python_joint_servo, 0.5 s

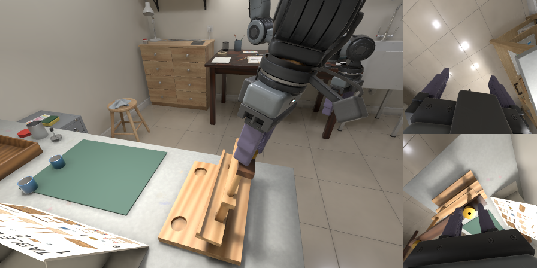R joints 87 6 -133 46 -69 27 -65, 583 -216 299, -16 -16 -97, 34 -94 10, 37. L joints 5 1 7 85 29 -90 -36, 444 337 169, 0 0 -100, 0 -100 0, 94. Torso joints 659. Base. Camera 776 -413 513, -73 39 -56, 49 87 -4
right.servo_j([1.527, 0.097, -2.327, 0.806, -1.199, 0.471, -1.143])
right.gripper.move(0.037)
left.servo_j([0.084, 0.014, 0.127, 1.491, 0.498, -1.577, -0.626])
left.gripper.move(0.094)
torso.move(0.659)
base.move(0.000, 0.000, 0.000)

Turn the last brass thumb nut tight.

right.servo_j([1.544, 0.085, -2.371, 0.813, -1.177, 0.514, -2.203])
left.servo_j([0.082, 0.018, 0.122, 1.502, 0.501, -1.587, -0.624])
torso.move(0.655)
